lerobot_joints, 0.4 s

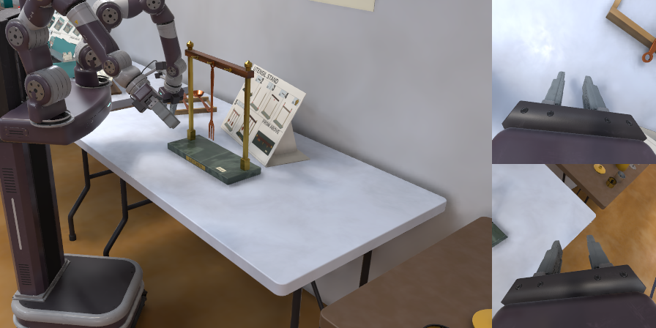R joints 16 -19 43 115 3 -9 146, 462 -309 1070, 73 -23 -64, 7 -92 40, 48. L joints 30 25 38 104 -49 27 -30, 281 401 834, -25 25 -94, 74 67 -2, 36. Torso joints 693. Base. Camera 776 -1724 1622, -7 90 -42, 100 9 3
{"right_j1.pos": 16.5, "right_j2.pos": -18.9, "right_j3.pos": 43.1, "right_j4.pos": 115.2, "right_j5.pos": 3.4, "right_j6.pos": -9.3, "right_j7.pos": 145.9, "right_grip.pos": 52, "left_j1.pos": 29.5, "left_j2.pos": 25.0, "left_j3.pos": 38.4, "left_j4.pos": 104.2, "left_j5.pos": -49.5, "left_j6.pos": 26.6, "left_j7.pos": -30.1, "left_grip.pos": 38, "t1.pos": 693.4, "forward.pos": 0.0, "left.pos": 0.0, "turn_left.pos": 0.0}

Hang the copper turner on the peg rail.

{"right_j1.pos": 16.5, "right_j2.pos": -18.9, "right_j3.pos": 43.0, "right_j4.pos": 115.3, "right_j5.pos": 4.1, "right_j6.pos": -9.4, "right_j7.pos": 145.2, "right_grip.pos": 52, "left_j1.pos": 37.2, "left_j2.pos": 33.0, "left_j3.pos": 36.2, "left_j4.pos": 89.7, "left_j5.pos": -66.0, "left_j6.pos": 36.2, "left_j7.pos": -34.3, "left_grip.pos": 38, "t1.pos": 693.4, "forward.pos": 0.1, "left.pos": 0.0, "turn_left.pos": 0.0}
